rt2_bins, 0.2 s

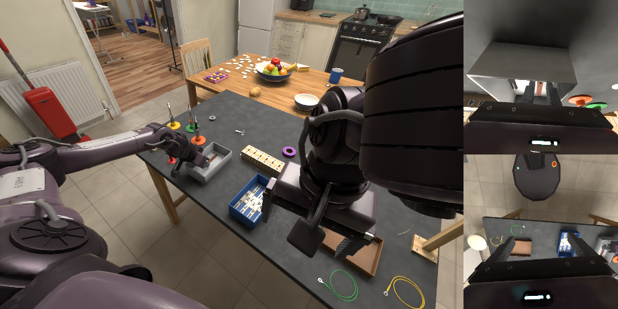R 306 19 321, 0 0 -100, 0 100 0, 110. L 569 436 21, 53 -6 -84, 11 99 0, 22. Camera 125 44 634, 62 36 -70, 50 -87 0

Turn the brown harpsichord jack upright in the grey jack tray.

0 128 128 128 128 128 128 0 128 128 126 127 127 128 203
